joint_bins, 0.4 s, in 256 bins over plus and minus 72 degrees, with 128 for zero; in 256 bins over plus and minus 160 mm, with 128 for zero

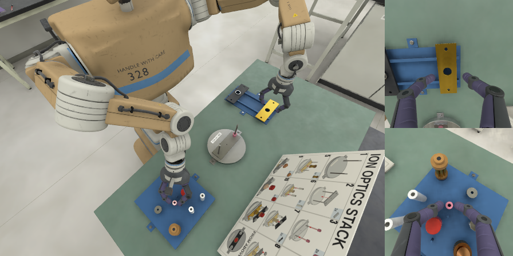R joints 112 -4 -132 88 -71 -1 -42, 484 -213 34, 35 -40 -85, -76 -66 0, 21, tips 0 -19 146, 0 19 147. L joints 116 37 -127 91 -67 18 -30, 439 339 54, 0 0 -100, 99 14 0, 55, tips 0 36 146, 0 -36 147. Torso joints 424. Base. Camera 621 -205 663, -44 30 -85, 63 78 -5

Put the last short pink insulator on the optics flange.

127 128 127 127 129 127 128 0 128 131 128 128 124 127 128 128 128 128 128 128 128 111 128 128 128 128 128 128 128 128 128 128
